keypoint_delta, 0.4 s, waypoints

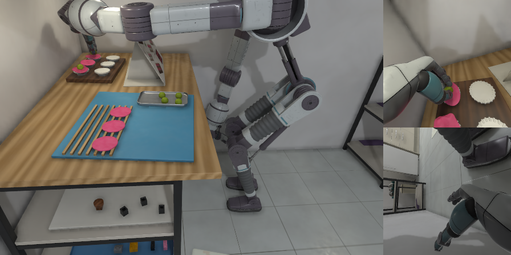R 404 1075 1569, 83 0 56, 44 62 -65, 119, tips 21 -14 152, 30 130 154, 6 130 155. L -512 401 1368, 14 98 17, 34 11 -93, 11, tips 22 -42 154, 34 -72 155, 9 -74 155. Base. Camera 1306, 2 54 84, 100 -3 0

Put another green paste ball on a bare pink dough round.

R499499501504500499500502498t500500500i500500500m500500500 L500504500495500505498500497t500498499i500500499m500500499 B500500500
